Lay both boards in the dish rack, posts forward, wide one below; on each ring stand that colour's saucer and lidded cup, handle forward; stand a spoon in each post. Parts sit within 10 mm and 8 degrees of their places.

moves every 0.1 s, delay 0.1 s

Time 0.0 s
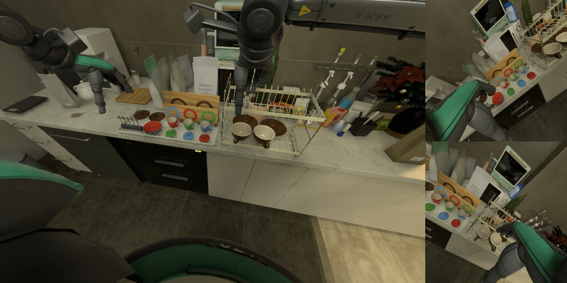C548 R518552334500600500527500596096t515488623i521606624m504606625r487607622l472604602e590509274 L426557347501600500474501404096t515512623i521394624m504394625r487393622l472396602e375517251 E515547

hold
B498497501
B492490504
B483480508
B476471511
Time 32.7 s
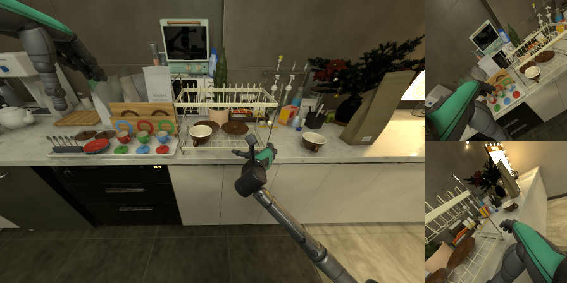C537 R535588357480536591598500522096t515474615i521620615m504620617r487621613l471617592e576603251 L437519320500599517499517401096t515512623i521394624m504394625r487393622l472396602e375519245 E500530

R442497502e455499520
R442497502500501500500e454496518
R443497502500501501500e454493517
R443496502500501501500e456489517
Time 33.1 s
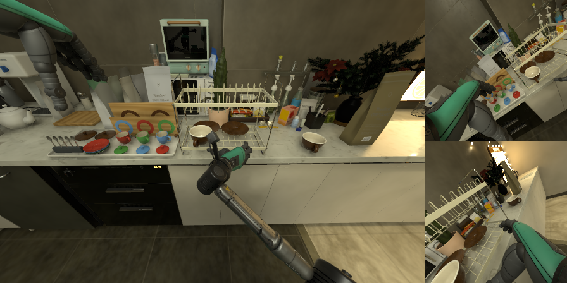C537 R511587358481536591598500520096t515474615i521620615m504620617r487621613l471617592e558603259 L437519320500599517499517401096t515512623i521394624m504394625r487393622l472396602e375519245 E500530

R445497501e464483522
R455497501500501500500e475480523
R469498501e484482519
R484499500e492490510
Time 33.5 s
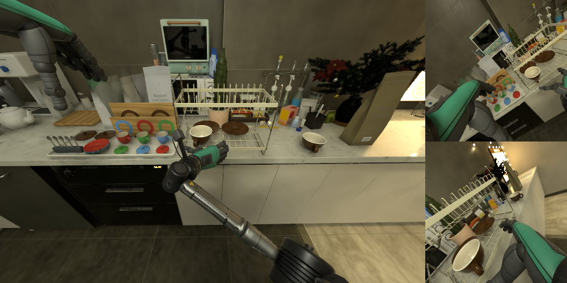C537 R491586359483535592598500519096t515474615i521620615m504620617r487621613l471617592e543597268 L437519320500599517499517401096t515512623i521394624m504394625r487393622l472396602e376519245 E500530

hold
R500500500
hold
hold
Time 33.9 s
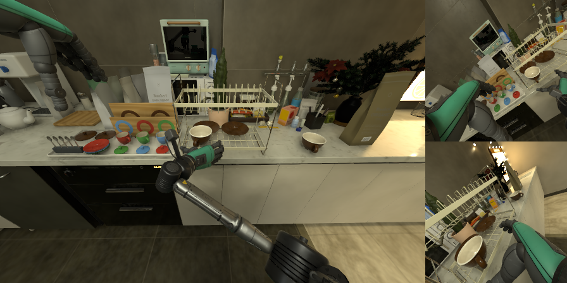C537 R488586359482535592598500519096t515474615i521620615m504620617r487621613l471617592e541595271 L437519320500599517499517401096t515512623i521394624m504394625r487393622l472396602e375519245 E500530

hold
R501503513e503491511
R501506526e505482521
R503508537e503475527
R503508539499501499500e500473525
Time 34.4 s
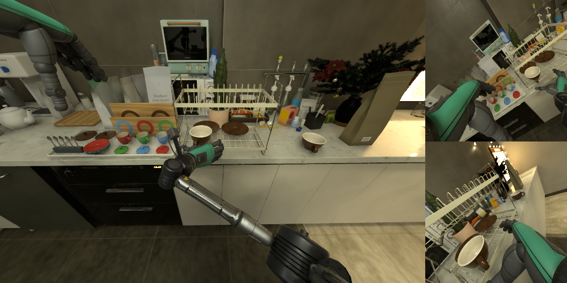C537 R488587364482535592598500519096t515474615i521620615m504620617r487621613l471617592e542591275 L437519320500599517499517401096t515512623i521394624m504394625r487393622l472396602e375519245 E500530

R501507538e496471523
R498505535e492471520
R497504531e489473516
R496502528e485475512
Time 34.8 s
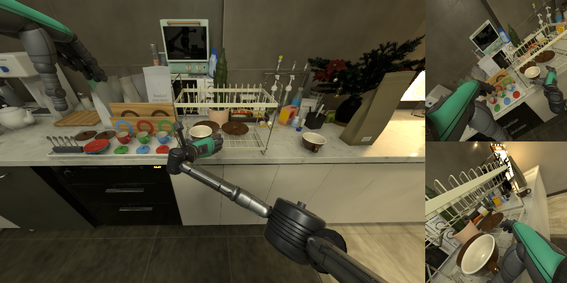C537 R489590379483536592598499518096t515474615i521620615m504620617r487621613l471617592e540580284 L437519320500599517499517401096t515512623i521394624m504394625r487393622l472396602e375519245 E500530

R496502525e483476509
R495501521e483479506
R497501512e489487503
Re495495501
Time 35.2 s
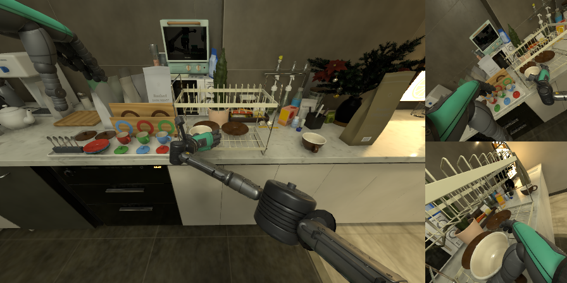C537 R487591390483536592598500518096t515474614i521620615m504620617r487621613l471617592e534570288 L437519320500599517499517401096t515512623i521394624m504394625r487393622l472396602e375519245 E500530

hold
hold
hold
R500500501t499504503i500494504m500494504r500494504l501496503
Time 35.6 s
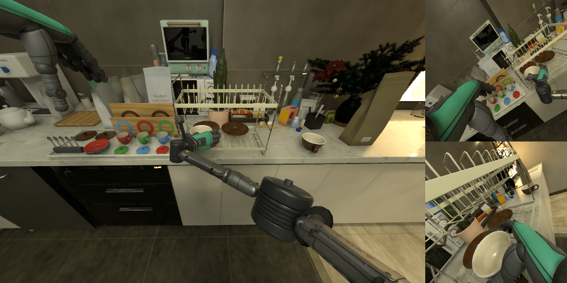C537 R487592391483536592598500518096t516474614i521620615m504620617r487621613l471617592e533569288 L437520320500599517499517401096t515512623i521394624m504394625r487393622l472396602e375519245 E500530

Rt499511507i500489507m500489507r500489507l501491507
Rt500512507i500488508m500488507r500488507l500490508
Ri500488506m500487504r500488505l500491507
Rt501496498i500487504m500488502r500489502l500490506
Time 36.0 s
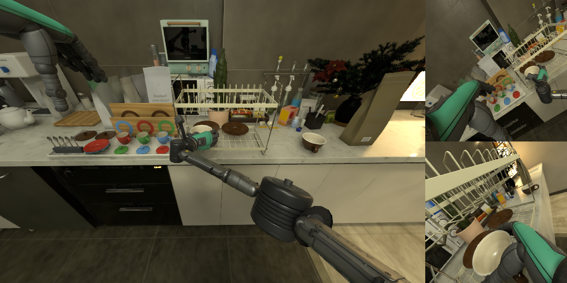C537 R487592391483537591598500519096t515483621i521609623m504608624r488609620l472608600e533569288 L437520320500599517499517401096t515512623i521394624m504394625r487393622l472396602e375519245 E500530

Rt500491494i500499500m500489500r500490501l500491505
Rm500488500r500488500
Rt500509504i500493502m500500501r500495500l500496502
Rt501531509i499481504m500498501
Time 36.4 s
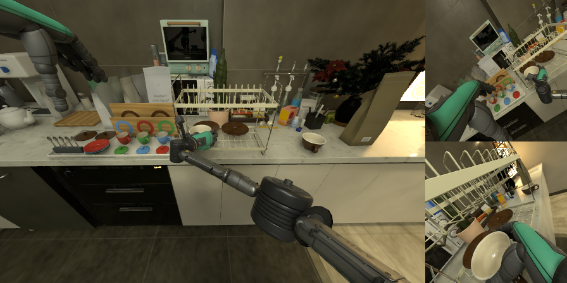C537 R487592391483536592598500518096t515475616i521606624m504594625r488594621l472598605e533569288 L437520320500599517499517401096t515512623i521394624m504394625r487393622l472396602e375519245 E500530

Rt501545508i499474503m500493500
Rt502542505i499474502m500485499
Ri499473502
Rt502539502i499471501m501483499r500497500l501497501
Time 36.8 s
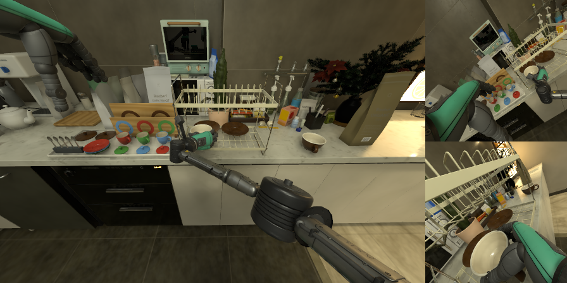C537 R487592391483536592598500518092t514491623i521600625m503596626r488595621l472596606e533569288 L437520320500599517499517401096t515512623i521394624m504394625r487393622l472396602e375519245 E500530

hold
Rt501538502i500471501r500498500l500498501
hold
hold
R500493491e510501504
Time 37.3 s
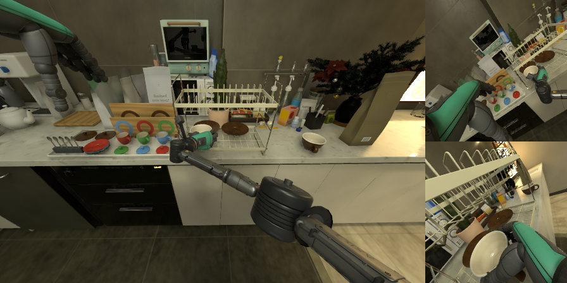C537 R487592391483536592598500518092t514490623i521599625m504595626r488592621l472594607e533569288 L437520320500599517499517401096t515512623i521394624m504394625r487393622l472396602e375519245 E500530

R500488481e520501506
R500490464t503537503e530502507
R500495449e531508503
R499500440e526522493
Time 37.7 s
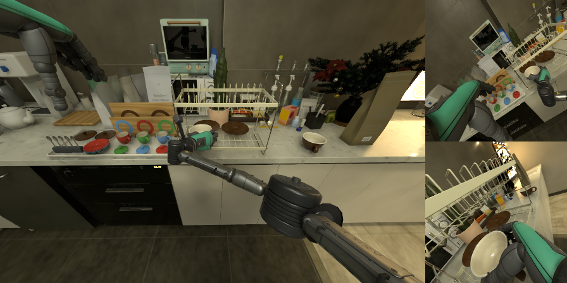C537 R487589384483536592598500518092t513490623i521598625m504595626r488592621l472593607e539569289 L437519320500599517499517401096t515512623i521394624m504394625r487393622l472396602e376519245 E500530

R500500439e518534483
R507500442t504536503i499472501m500484499e518540476
R518500448500499500500e523541472
R535502464500498500500e535539469
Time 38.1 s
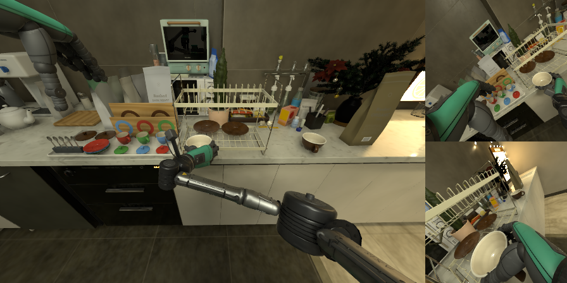C537 R487589360483537591598500519092t514489623i521598625m504595626r488592621l472593607e549581284 L437519320501599517499517401096t515512623i521394624m504394625r487393622l472396602e375519245 E500530

R550502482501497500500e544535465
R560502495501497500500e547530461
R561502499501497500500t502535503i500471501m500485499e546523460
R561502500501497500500e549511465
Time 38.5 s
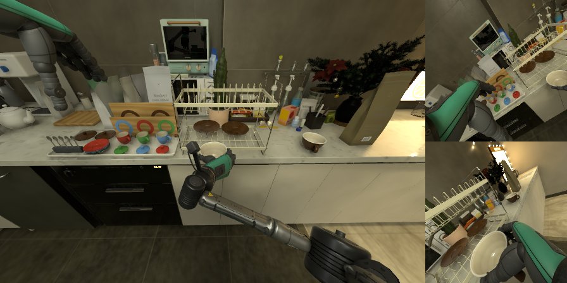C537 R505589351479537591597500523092t515489623i521598625m504595626r488592621l472593607e564595271 L437519320501599517499517401096t515512623i521394624m504394625r487393622l472396602e375519245 E500530

R560503500501497500500e554499471
R561502501500497500500e556490474
R561503501500497500500e555484474
R561502501500497500500e554479472
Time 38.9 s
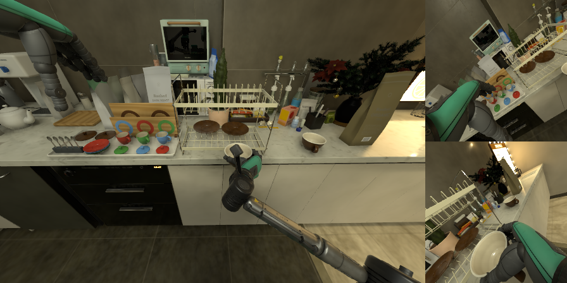C537 R529591351474536590596500528092t515489623i521598625m503594626r488592621l472593607e585596258 L437519320501599517499517401096t515512623i521394624m504394625r487393622l472396602e375519245 E500530

R560502501501497500500e552473471
R560501501500497500500e549467470
R561502501500497500500
R561502501500497500500t501535503i500470500e537465466
